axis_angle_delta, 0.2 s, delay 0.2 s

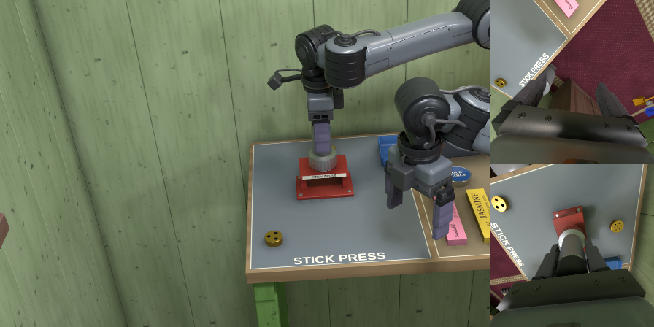R 598 -168 125, 0 0 -100, -4 -100 0, 47. L 459 136 159, 0 0 -100, -57 82 0, 94. Base. Camera 643 1050 916, 8 -82 -57, -99 -2 -10

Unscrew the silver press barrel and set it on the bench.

right position: 0.0 0.0 0.0; rotation: 0.08 -0.03 -1.00 0.8; gripper: 2.7
left position: 0.0 0.0 0.0
base: 0.0 0.0 0.0
